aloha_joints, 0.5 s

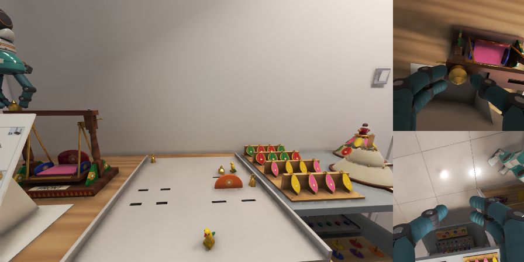R joints 5 146 -4 104 -35 71 56, 363 -407 328, 1 1 -100, -65 76 0, 29, tips 0 -24 145, 12 23 146, -12 23 147. L joints 88 139 -95 66 -68 93 -90, 55 772 290, 0 0 -100, 82 -57 0, 31, tips 0 24 145, 12 -23 146, -12 -23 147. Torso joints 477. Base. Head 46 11. Camera 173 67 285, 68 70 -20, 72 -70 0
[1.531, 2.419, -1.665, 1.143, -1.189, 1.620, -1.567, 0.24, 0.000, 0.024, 0.145, 0.012, -0.023, 0.146, -0.012, -0.023, 0.147, 0.085, 2.546, -0.066, 1.813, -0.614, 1.233, 0.974, 0.23, 0.000, -0.024, 0.145, 0.012, 0.023, 0.146, -0.012, 0.023, 0.147, 0.477, 0.000, 0.000, 0.000, 0.798, 0.200]

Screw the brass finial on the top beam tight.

[1.422, 2.406, -1.662, 1.139, -1.110, 1.566, -0.482, 0.18, 0.000, 0.020, 0.145, 0.012, -0.019, 0.146, -0.012, -0.018, 0.147, 0.073, 2.546, -0.061, 1.811, -0.614, 1.231, 0.974, 0.24, 0.000, -0.024, 0.146, 0.012, 0.023, 0.146, -0.012, 0.023, 0.147, 0.478, 0.000, 0.000, 0.000, 0.796, 0.200]
